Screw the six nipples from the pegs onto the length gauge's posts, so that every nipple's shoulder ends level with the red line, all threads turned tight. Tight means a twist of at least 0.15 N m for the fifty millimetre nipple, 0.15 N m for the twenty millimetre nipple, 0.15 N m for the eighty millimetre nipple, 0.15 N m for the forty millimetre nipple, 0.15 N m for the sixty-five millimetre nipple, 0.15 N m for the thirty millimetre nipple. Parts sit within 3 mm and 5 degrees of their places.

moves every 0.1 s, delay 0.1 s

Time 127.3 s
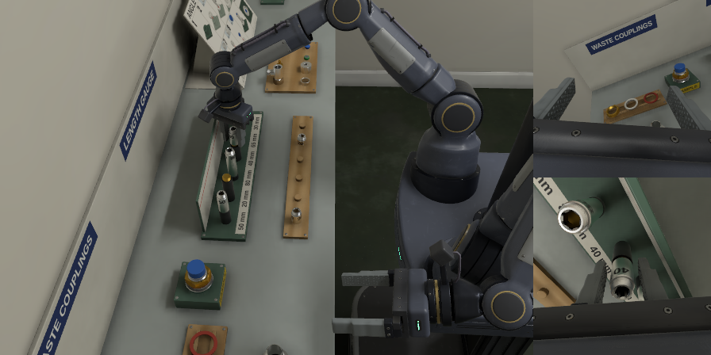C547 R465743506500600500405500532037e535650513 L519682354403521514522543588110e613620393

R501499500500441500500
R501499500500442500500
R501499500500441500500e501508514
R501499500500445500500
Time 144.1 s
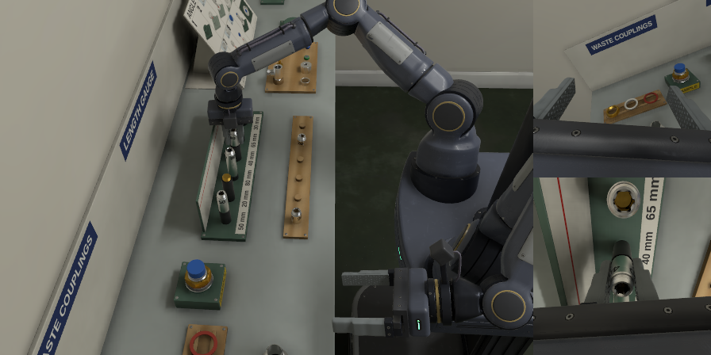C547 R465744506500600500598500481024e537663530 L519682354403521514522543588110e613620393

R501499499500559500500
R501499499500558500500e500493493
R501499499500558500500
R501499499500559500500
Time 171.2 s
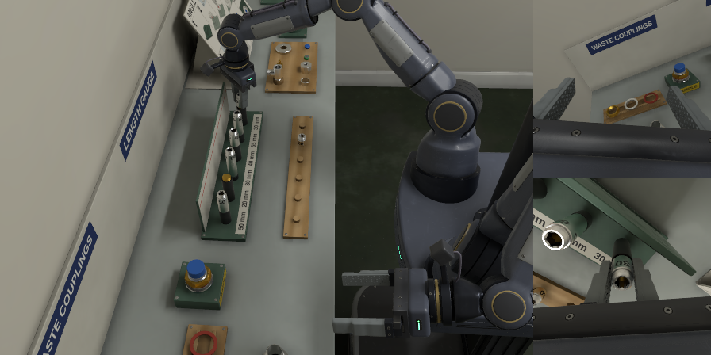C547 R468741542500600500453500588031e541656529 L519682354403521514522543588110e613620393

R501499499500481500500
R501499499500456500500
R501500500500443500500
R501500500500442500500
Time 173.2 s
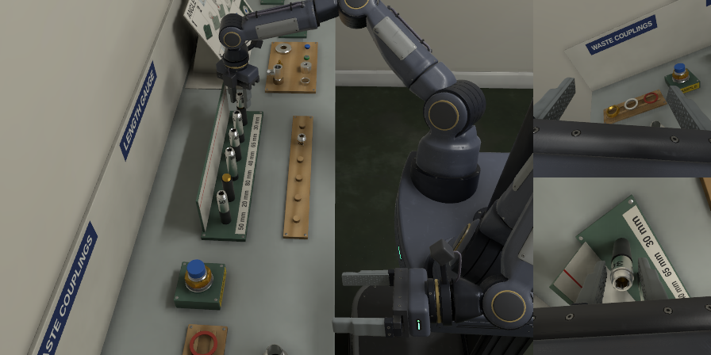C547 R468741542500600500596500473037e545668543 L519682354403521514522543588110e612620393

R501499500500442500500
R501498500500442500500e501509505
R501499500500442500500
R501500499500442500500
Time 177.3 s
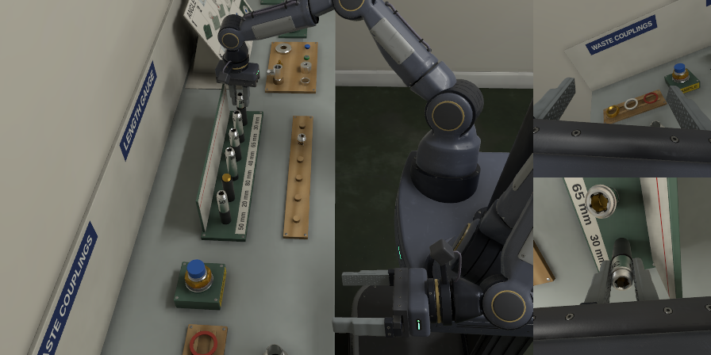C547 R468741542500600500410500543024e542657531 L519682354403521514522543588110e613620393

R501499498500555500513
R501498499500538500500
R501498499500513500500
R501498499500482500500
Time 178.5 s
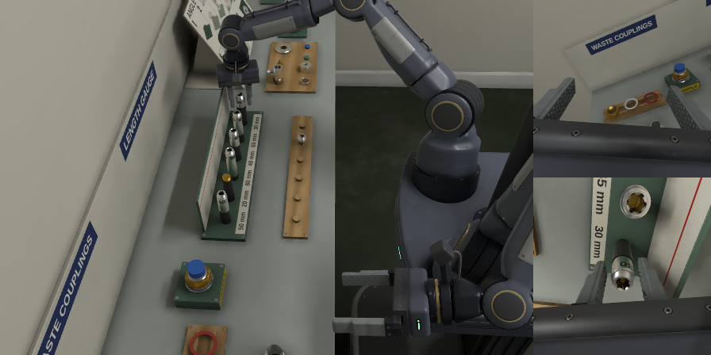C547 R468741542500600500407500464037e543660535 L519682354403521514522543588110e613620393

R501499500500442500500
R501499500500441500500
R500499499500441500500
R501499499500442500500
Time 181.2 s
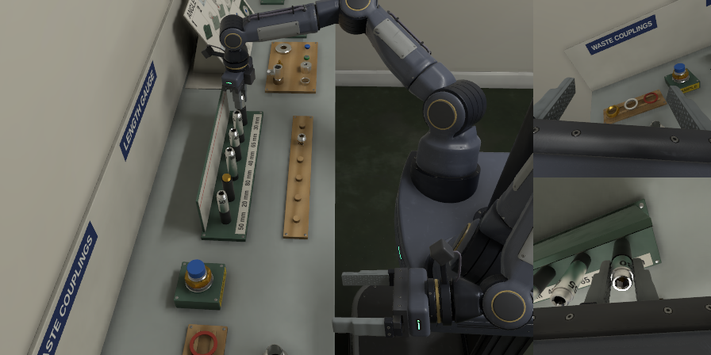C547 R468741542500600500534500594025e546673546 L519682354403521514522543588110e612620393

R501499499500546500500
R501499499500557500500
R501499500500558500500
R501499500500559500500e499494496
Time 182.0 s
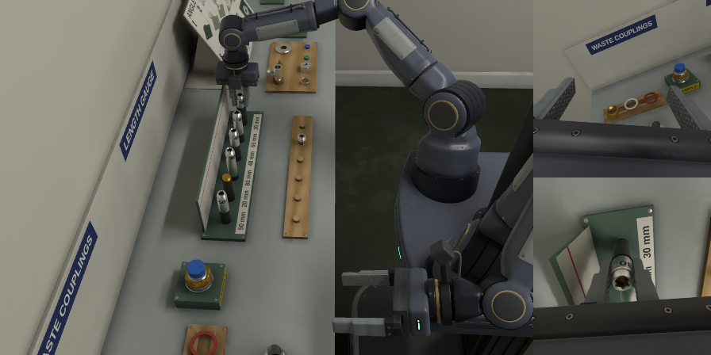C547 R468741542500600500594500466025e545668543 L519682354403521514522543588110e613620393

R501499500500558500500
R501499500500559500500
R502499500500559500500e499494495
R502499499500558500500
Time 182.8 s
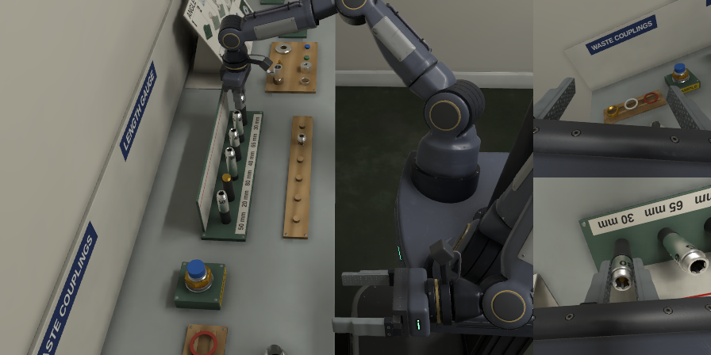C547 R468742542500600500448500414025e544663538 L519682354403521514522543588110e612620393

R502499499500559500500
R502499499500559500500e498495493
R502499499500557500500
R502499499500559500500
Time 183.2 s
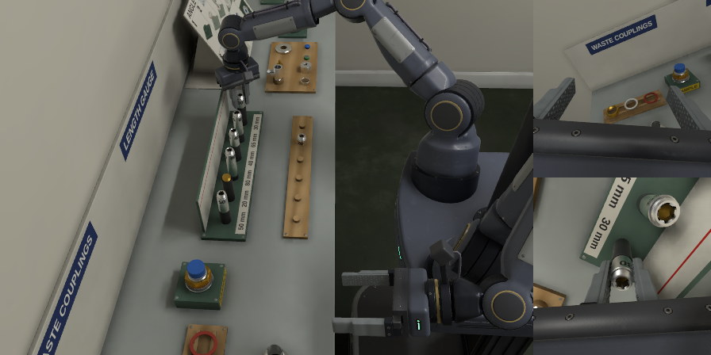C547 R468742542500600500404500472025e543660535 L519682354403521514522543588110e613620393

R501499499500558500500
R501499499500558500500e497495492
R501499499500558500500
R501499499500558500500
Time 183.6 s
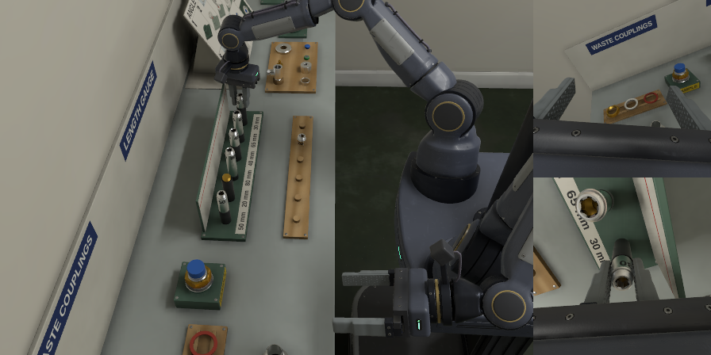C547 R468742542500600500414500552025e542657532 L519682354403521514522543588110e613620393

R501499499500555500513
R501499499500536500500
R501499499500513500500
R501499499500482500500e501503506
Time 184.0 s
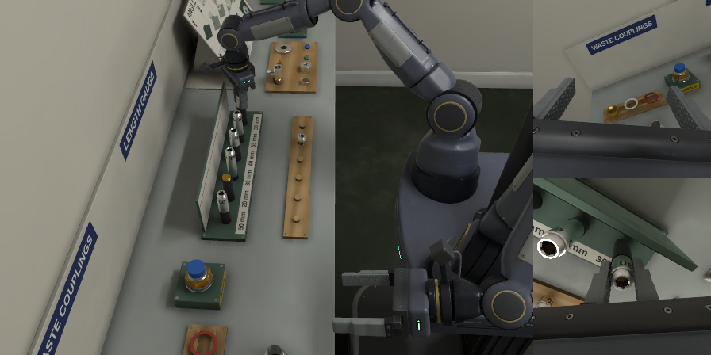C547 R468742542500600500452500588025e541656529 L519682354403521514522543588110e613620393

R501499499500456500500
R501499500500444500500
R501499500500441500500
R500499500500441500500e503508510
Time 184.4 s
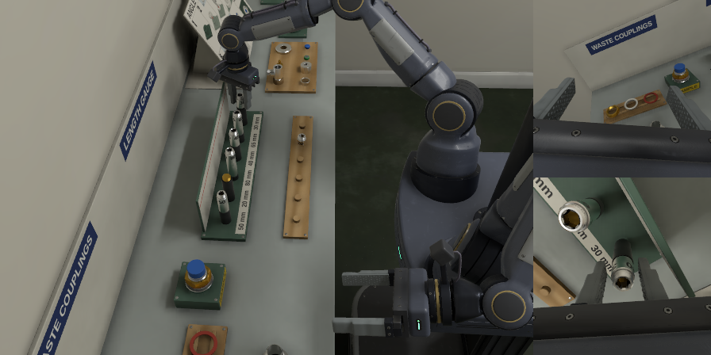C547 R468742542500600500403500526038e542657532 L519682354403521514522543588110e612620393

R501499500500441500500
R501500499500441500500
R501499499500440500500
R501499499500441500500e502509509
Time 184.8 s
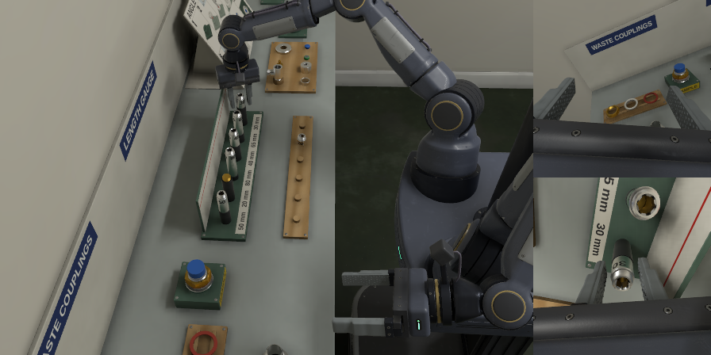C547 R468742542500600500411500454038e543660535 L519682354403521514522543588110e612620393

R501499500500442500500
R501500500500442500500
R500499500500442500500
R501499499500442500500
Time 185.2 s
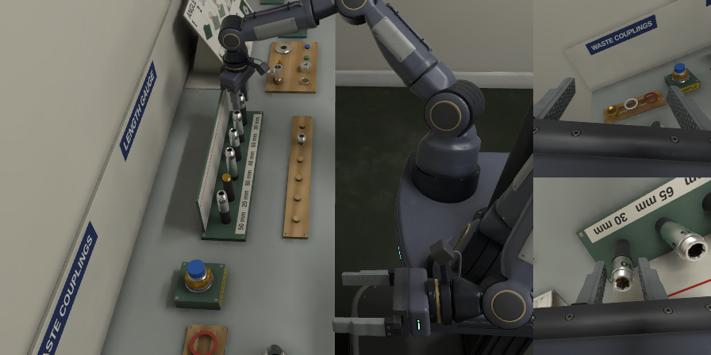C547 R468742542500600500474500403038e544663539 L519682354403521514522543588110e613620393

R501499499500442500500e502508507
R501499499500442500500
R501499500500441500500
R501499500500442500500e502509507
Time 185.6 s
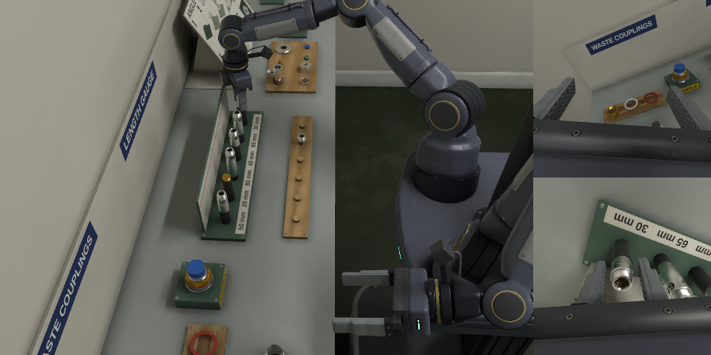C547 R468742542500600500554500416038e545666541 L519682354403521514522543588110e613620393

R501499499500442500500
R501499499500442500500
R501499499500441501500
R500499499500442501500
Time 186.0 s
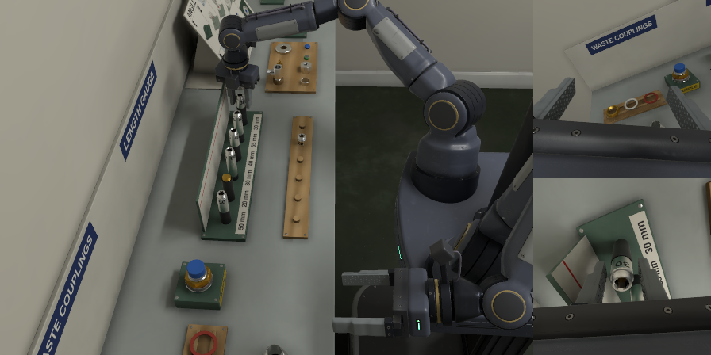C547 R468742542500600500599500484038e545669543 L519682354403521514522543588110e613620393

R501499500500442500500e500509505
R501499500500442500500
R501500500500441500500
R500499499500442500500e501509504
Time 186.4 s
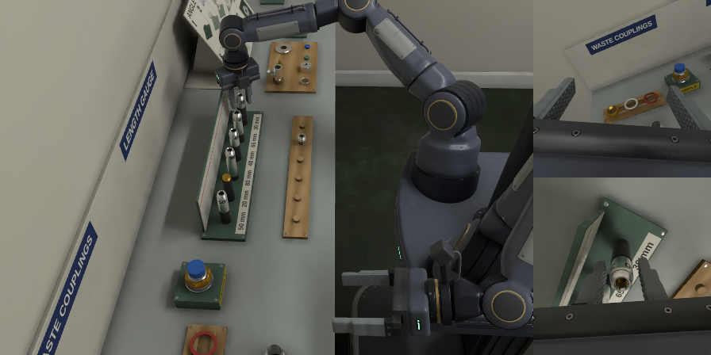C547 R468742542500600500579500562038e546672545 L519682354403521514522543588110e613620393

R501499499500445500480
R501499500500464500500
R501499500500483500500
R501499499500495500500
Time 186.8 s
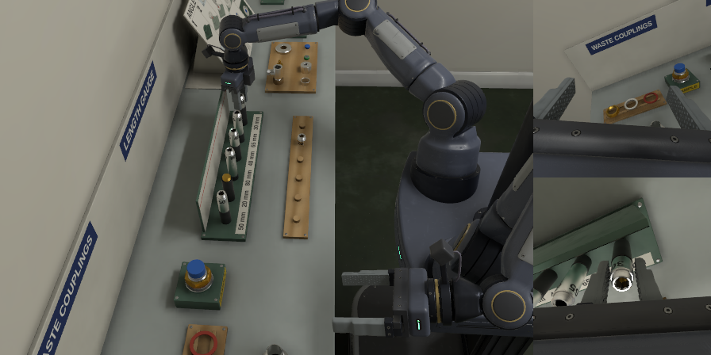C547 R468742542500600500535500594025e546674546 L519682354403521514522543588110e613620393

hold
hold
R501499499500500500492
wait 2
R501499499500522500490
R501499499500543500500
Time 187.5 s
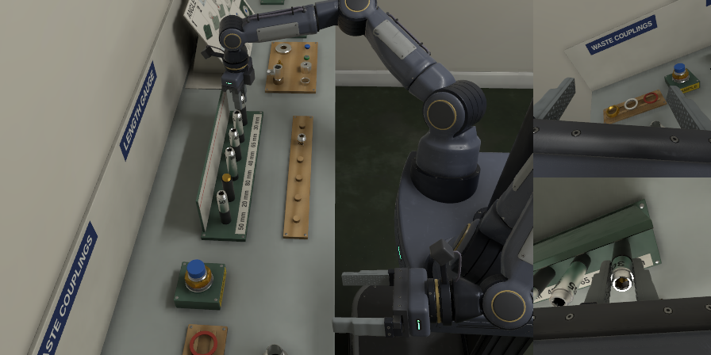C547 R468742542500600500536500593024e546674546 L519682354403521514522543588110e613620393

R501499499500553500500e500495497
R501499499501554500500
R501499499500554500500
R501499499500554500500
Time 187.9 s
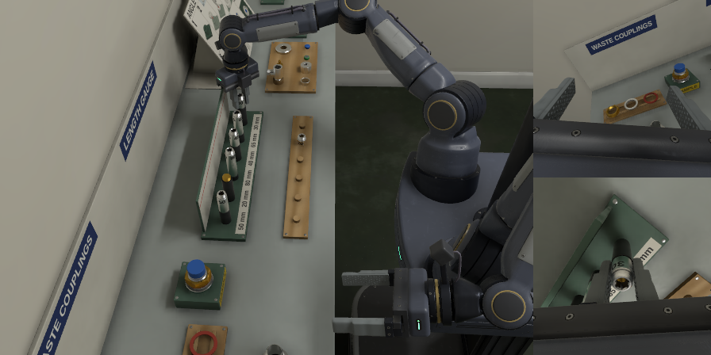C547 R468742542500600500590500544024e546671545 L519682354403521514522543588110e613620393

R501499499501555500500e499495497
R501499499500554500500
R501499499500554500500
R501499499500554500500
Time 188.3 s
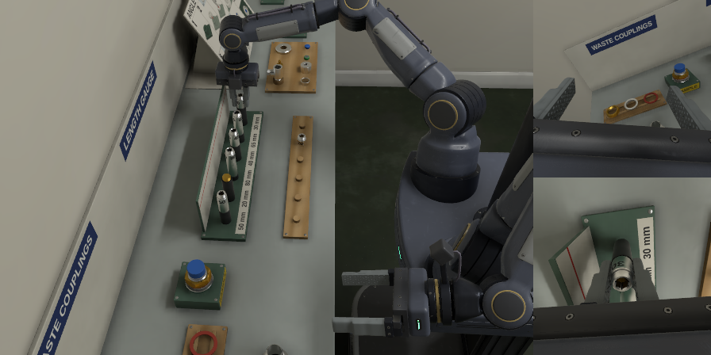C547 R468742542500600500592500460024e545668543 L519682354403521514522543588110e613620393

R501499499500554500500
R501499499500553500500e498496496
R501499499500554500500
R501499499500554500500
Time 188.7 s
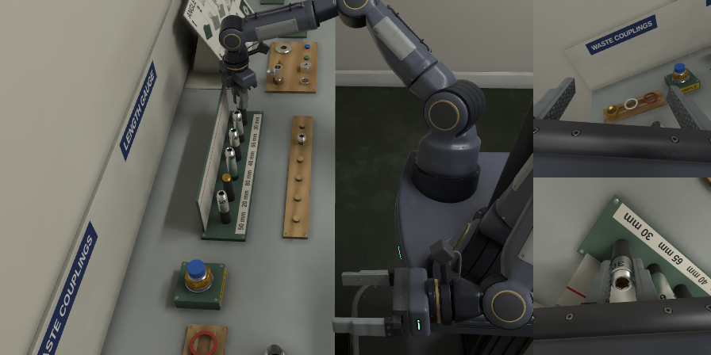C547 R468742542500600500547500412024e545666541 L519682354403521514522543588110e613620393

R501499499500555500500
R501499499500554500500
R501499499500547500500e498497496
R501499499500542500500
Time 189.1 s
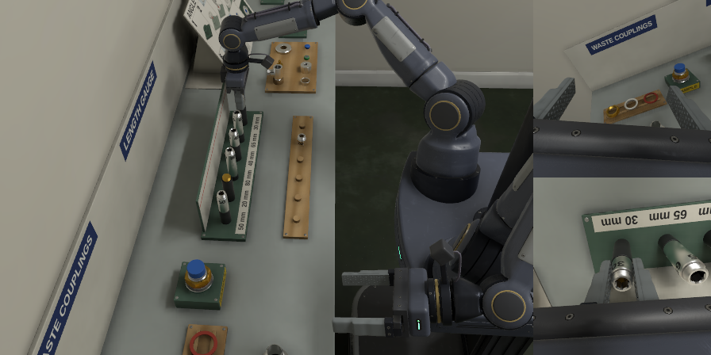C547 R468742542500600500472500404024e544663538 L519682354403521514522543588110e613620393

R501499499500534500500
R501499499500526500500
R501499499500516500500
hold
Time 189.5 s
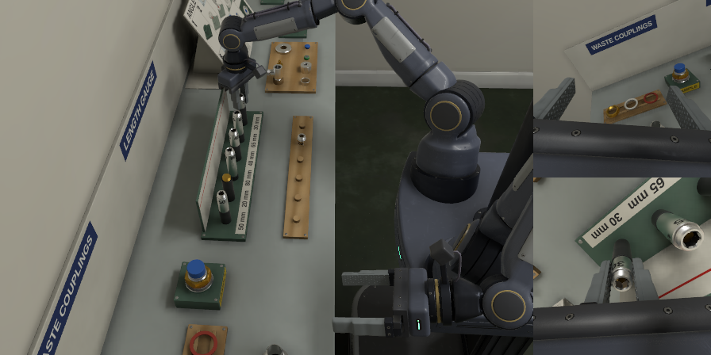C547 R468742542500600500434500425025e544662537 L519682354403521514522543588110e613620393

hold
hold
R501499500500501500513
hold
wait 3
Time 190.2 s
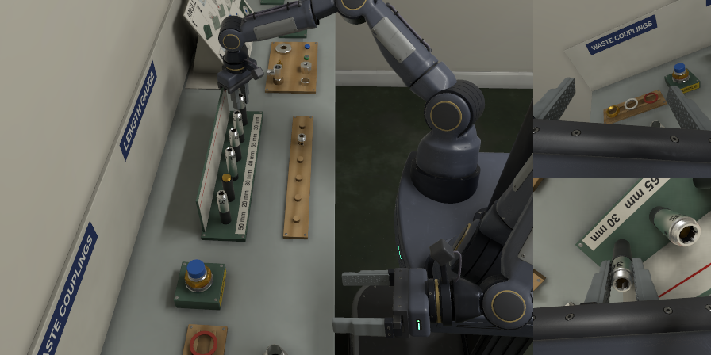C547 R468742542500600500433500426035e544662537 L519682354403521514522543588110e613620393

hold
R501495499500494500500
R500488499500483500500
R500478500500469500500
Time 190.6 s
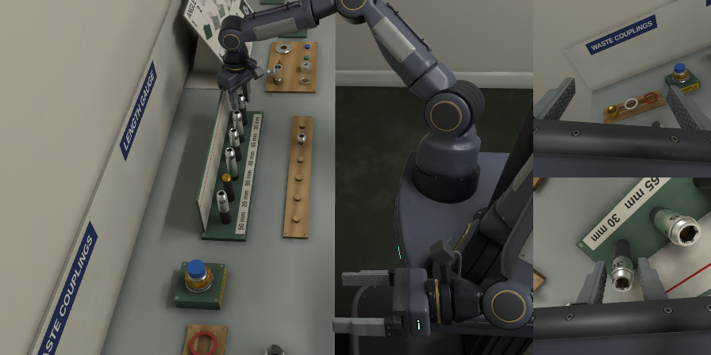C547 R468741542500600500438500422037e544661537 L519682354403521514522543588110e613620393

R501470500500455500500
R504467498500445500500e508495505
R509472495500442500500
R515481492500443500500
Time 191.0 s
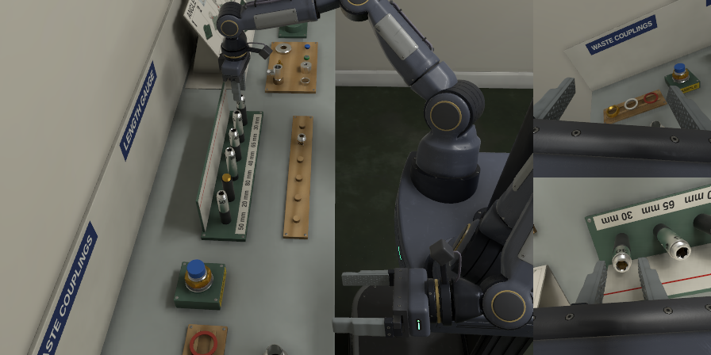C547 R469730542500600500498500400037e547659539 L519682354403521514522543588110e612620393

R522490489500442500500
R528497486500441500500e523491511
R531502484500442500500e525493513
R531505484500443500500
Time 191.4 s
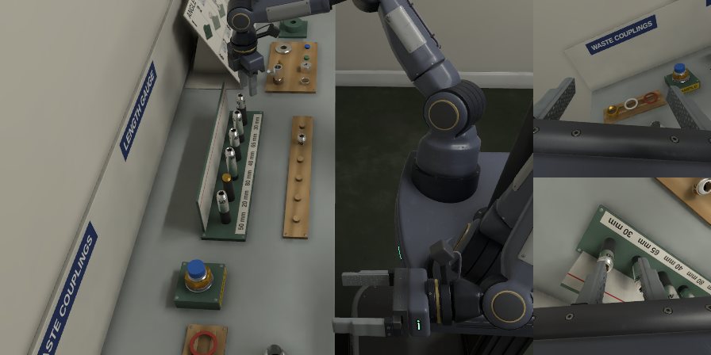C547 R478726537500600500572500431037e557655543 L519683354403521514522543588110e613620393

R531509484500443500500
R531513483500443500500
R532517483500443500500e519502512
R532520483500443499500e518506514
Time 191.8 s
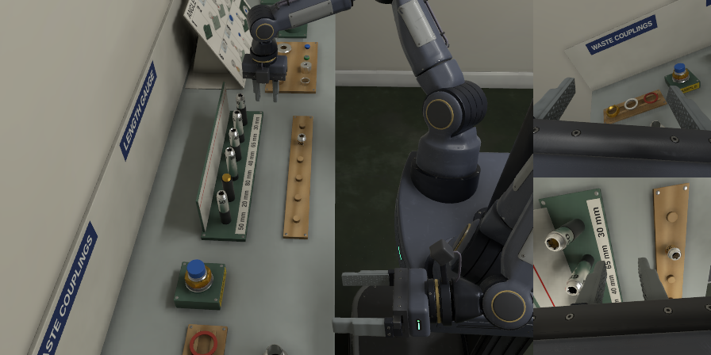C547 R491731530500600500600500506037e566653546 L519682354403521514522543588110e613620393

R533525483500442499500e516508514
R532525483500444500500e514508512
R532525484500446500500e513510512
R527521486500454500500
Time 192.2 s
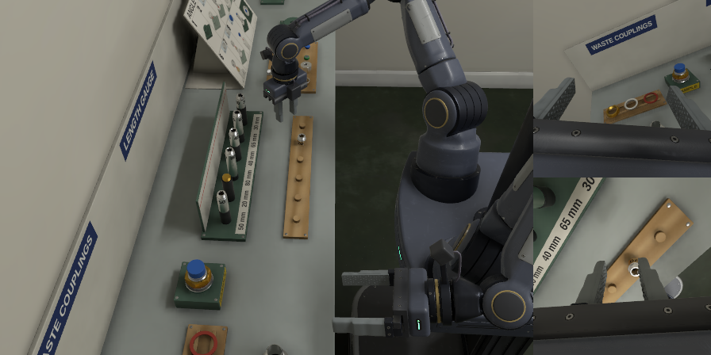C547 R504741523500600501564500577037e572656552 L519682354403521514522543588110e613620393

R519515490499467500500
R511509494499480500500
hold
R502500499
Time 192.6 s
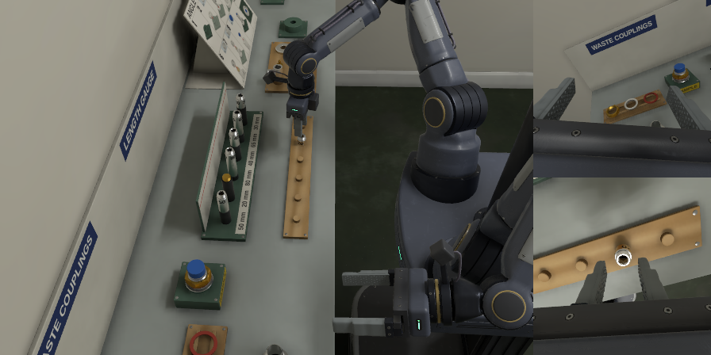C547 R510747519500600500527500596037e574658554 L519682354403521514522543588110e613620393

hold
hold
R500505500
R501512500
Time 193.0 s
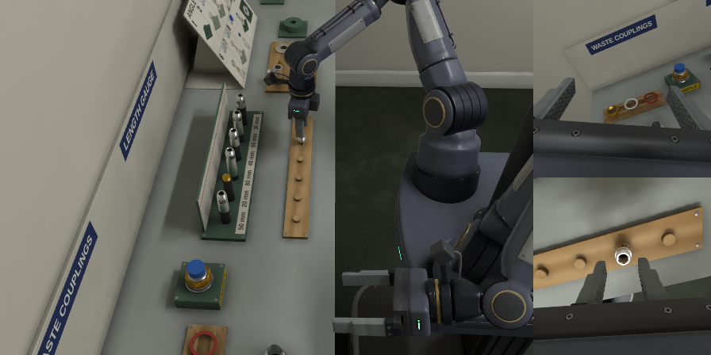C547 R511747519500600500527500596037e574659554 L519682354403521514522543588110e613620393

R501520500
R502524500
R501521499
R501513499
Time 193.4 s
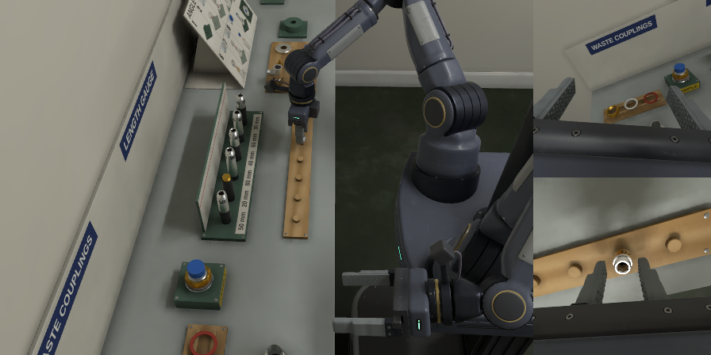C547 R511756519500600500527500596037e571663555 L519682354403521514522543588110e613620393

R501506500
R501502500
hold
R500499500501499500476
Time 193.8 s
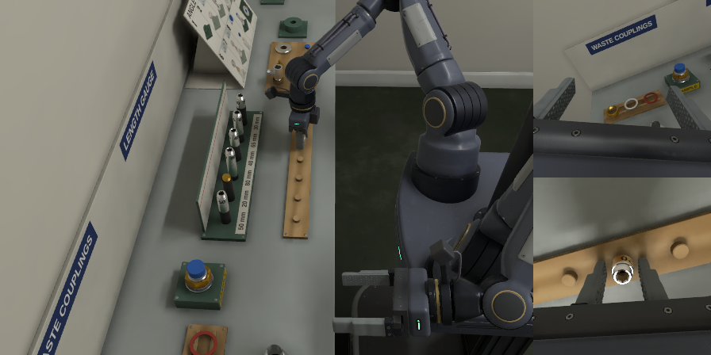C547 R511759519500600500527500596037e570664556 L519682354403521514522543588110e613620393

hold
R501499499500500500500
hold
hold
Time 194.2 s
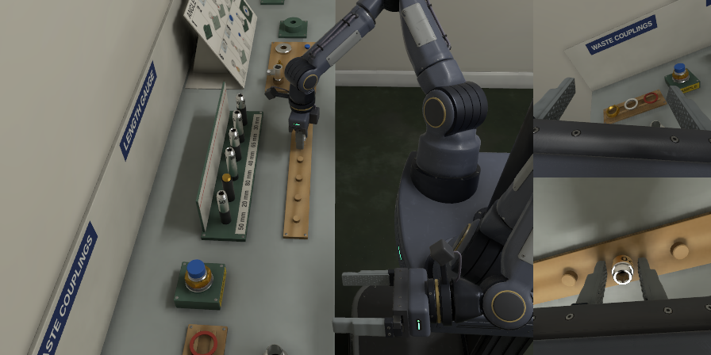C547 R511759519500600500527500596025e570664556 L519682354403521514522543588110e613620393

R500500500
hold
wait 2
R501493500e503499501
R501484499500499500500e505495499
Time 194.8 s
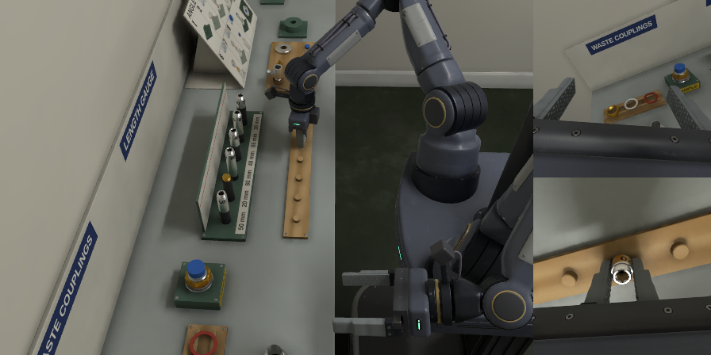C547 R511758519500600500527500596024e571664556 L519682354403521514522543588110e613620393

R500472499
R499463497500498500500
R495455493500497500500
R490453487500495500500
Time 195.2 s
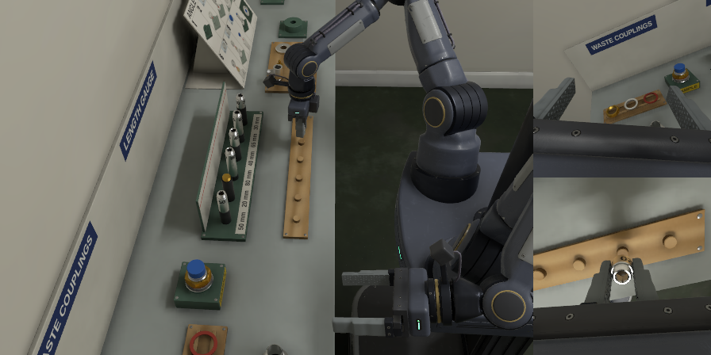C547 R509741518500600500523500597024e574657553 L519682354403521514522543588110e613620393

R481457479500493500500e486491488
R474466471500492500500e473501489
R468478465500491500500
R466488463500491500500
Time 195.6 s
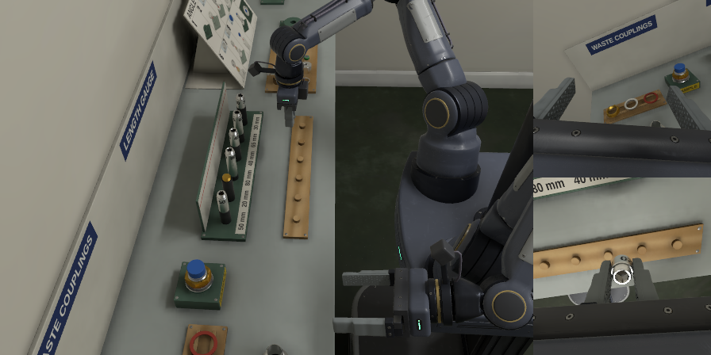C547 R499730508500600500513500599024e565655548 L519682354403521514522543588110e613620393

R465495460500491500500
R465499460500491500500
R464500460500491501500
R464500461500491501500e458518471
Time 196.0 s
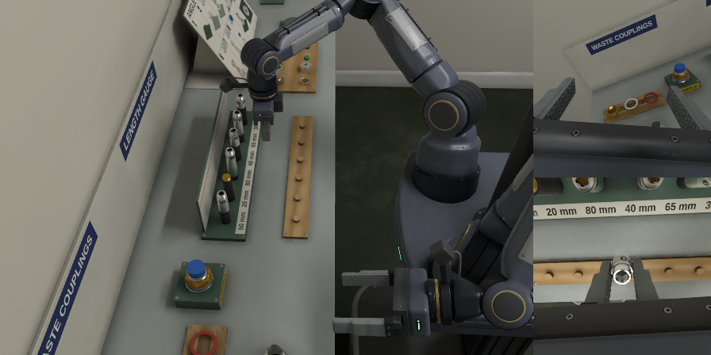C547 R484729492501600500500500600024e546661539 L519682354403521514522543588110e613620393

R464500460500491501500
R465500461500491501500
R469500465500492501500
R473500470500493500500
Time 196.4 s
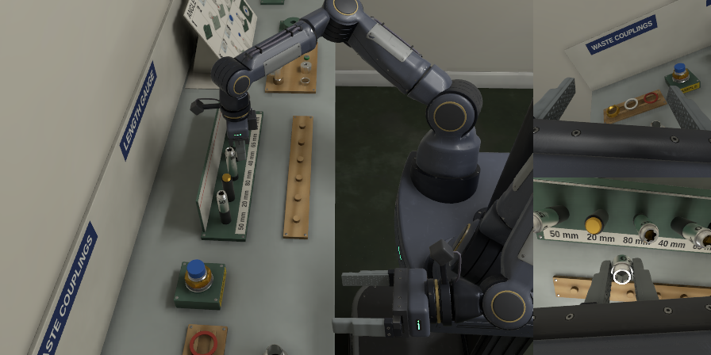C547 R469729476500600500487500599024e530668525 L519682354403521514522543588110e613620393

R481500479500495500500
R489499487500497501500
R495499494
hold
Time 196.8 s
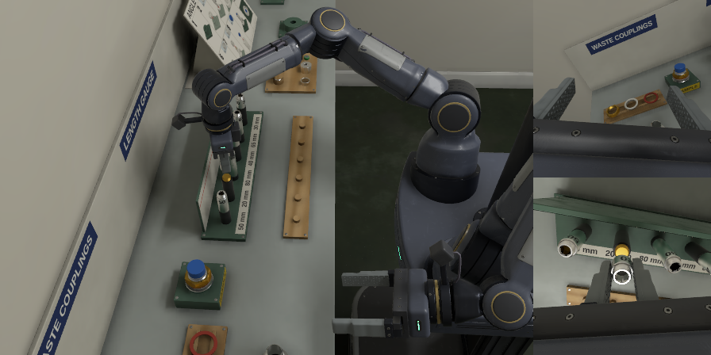C547 R463729470500600500482500598024e525670517 L519682354403521514522543588110e613620393

hold
hold
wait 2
R501499502
hold
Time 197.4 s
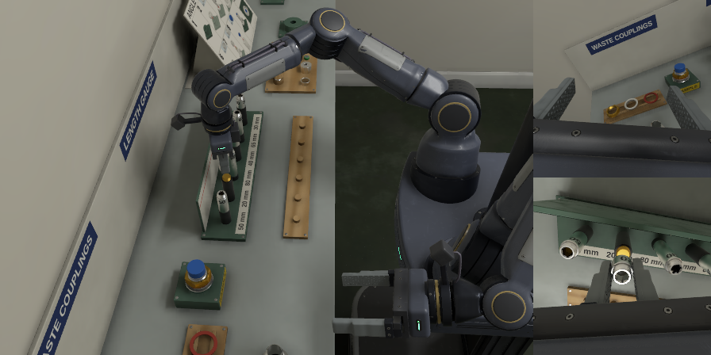C547 R463729470500600500482500598024e525670517 L519682354403521514522543588110e613620393

hold
hold
R501506500
R502513500
R502517500e497511503
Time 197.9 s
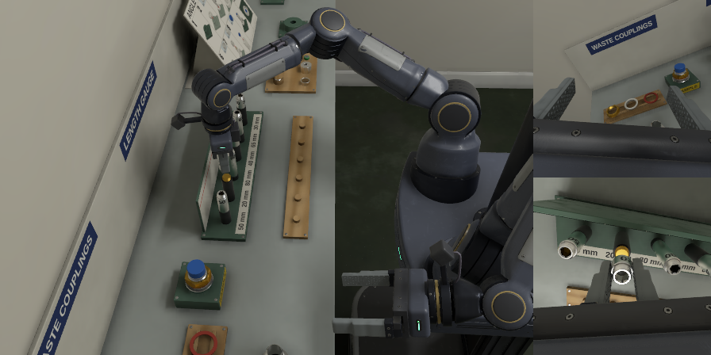C547 R463731471500600500482500598024e525671518 L519682354403521514522543588110e613620393

R502516499
R501513500
R501508500
R501504500
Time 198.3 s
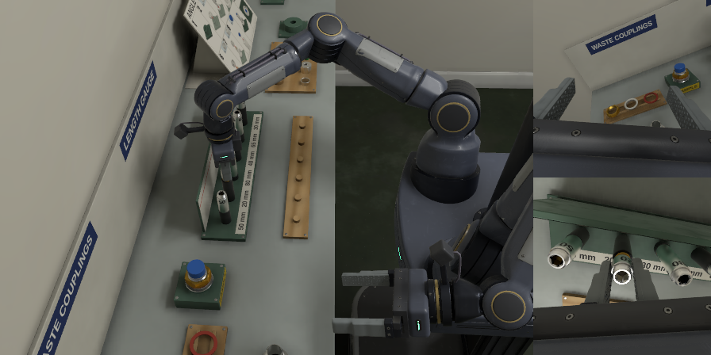C547 R463737470500600500482500598024e524674519 L519682354403521514522543588110e613620393

hold
hold
R501499500
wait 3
R501500500500523500500
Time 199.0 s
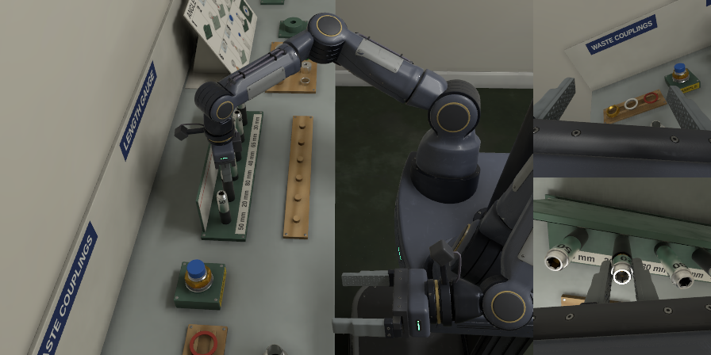C547 R463738470500600500482500598024e524674519 L519682354403521514522543588110e613620393

R501501500500546500500
R501501500500558500500e501494497
R501501500500558500500
R501501500500558500500
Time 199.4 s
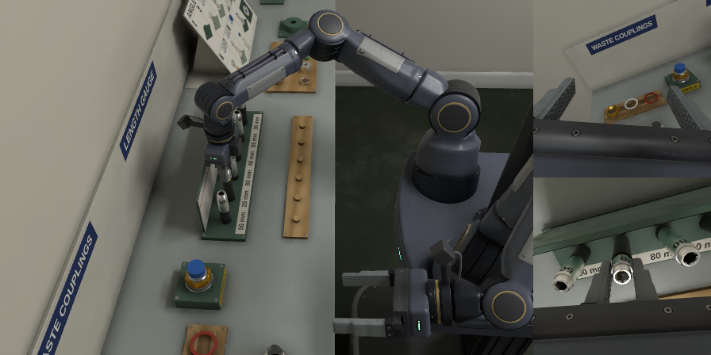C547 R463738470500600500544500590024e525671518 L519682354403521514522543588110e613620393

R501501500500558500500e501494496
R501501501500560500500
R501501501500559500500
R502501501500559500500e501492496
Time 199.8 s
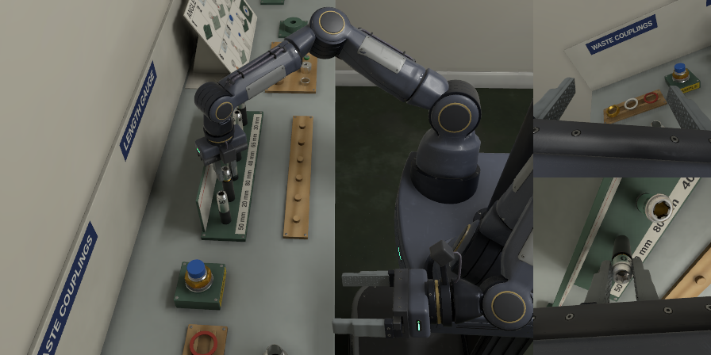C547 R463738470500600500596500529024e526668516 L519683354403521514522543588110e613621393

R502501501500559500500
R502501501500558500500
R502501501500558500500
R503501501500558500500e501494495
